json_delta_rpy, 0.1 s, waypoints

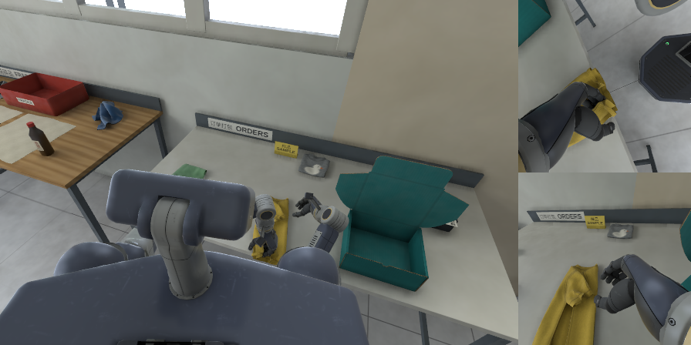R 533 -280 101, 27 58 -77, 91 -41 0, 34, tips 15 22 125, 21 71 126, 4 71 125, -12 72 122, -27 74 109. L 388 -117 27, 7 54 -84, 11 83 55, 33, tips 15 -23 124, 21 -70 125, 5 -73 123, -12 -72 122, -27 -72 109. Base. Camera -176 -97 923, 75 -2 -66, 0 -100 4

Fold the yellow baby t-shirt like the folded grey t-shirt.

{"right": {"position": {"x": 0.3, "y": 0.2, "z": -0.2}, "rotation": {"roll": 0.5, "pitch": -0.2, "yaw": 0.0}, "thumb": {"thumb_x": -0.1, "thumb_y": 0.3, "thumb_z": 0.0}, "index": {"index_x": 0.0, "index_y": -0.3, "index_z": 0.0}, "middle": {"middle_x": 0.0, "middle_y": -0.3, "middle_z": 0.2}, "ring": {"ring_x": 0.0, "ring_y": 0.1, "ring_z": 0.0}, "little": {"little_x": 0.0, "little_y": -0.1, "little_z": 0.0}}, "left": {"position": {"x": -0.5, "y": -3.2, "z": -1.6}, "rotation": {"roll": -6.4, "pitch": 1.0, "yaw": 0.4}, "grip": 0.38, "thumb": {"thumb_x": -0.3, "thumb_y": 0.4, "thumb_z": -0.1}, "index": {"index_x": 0.1, "index_y": -0.9, "index_z": 0.8}, "middle": {"middle_x": -0.1, "middle_y": -7.3, "middle_z": 1.7}, "ring": {"ring_x": 0.0, "ring_y": 1.0, "ring_z": 0.0}, "little": {"little_x": 0.0, "little_y": -0.3, "little_z": -0.1}}, "base": {"forward": -0.7, "left": 0.4, "turn_left": 0.0}}
